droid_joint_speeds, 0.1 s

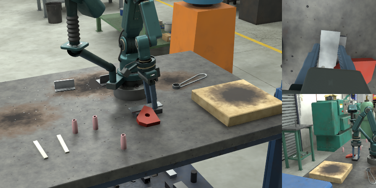R joints 41 11 140 16 30 -101, 125 -117 837, 10 10 -99, 71 -70 0, 34. Camera 553 -1313 1466, -33 84 -42, 93 36 -2

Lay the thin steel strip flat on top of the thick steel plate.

[0.00, 0.00, 0.00, 0.00, 0.00, 0.00, 0.39]
